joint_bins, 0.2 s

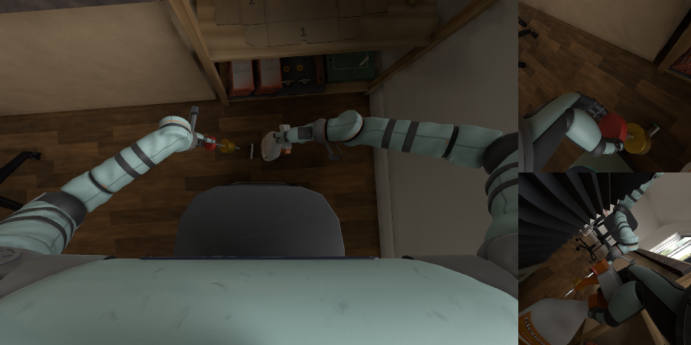R joints 52 56 -78 100 -43 17 59, 383 -76 409, 7 40 -92, -5 92 39, 25, tips 13 18 104, 19 55 105, 5 57 105. L joints 27 42 -42 104 53 -89 162, 382 183 344, -5 -60 -80, -7 -79 61, 43, tips 14 -12 104, 18 -67 105, 3 -68 105. Torso joints 24. Base. Head 0 62. Camera 277 0 1038, 0 0 -100, 0 -100 0

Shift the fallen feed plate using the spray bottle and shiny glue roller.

128 129 128 130 128 126 129 32 128 128 128 128 128 128 128 128 128 127 129 128 130 127 128 129 91 128 128 128 128 128 128 128 128 128 128 128 128 128 128 128
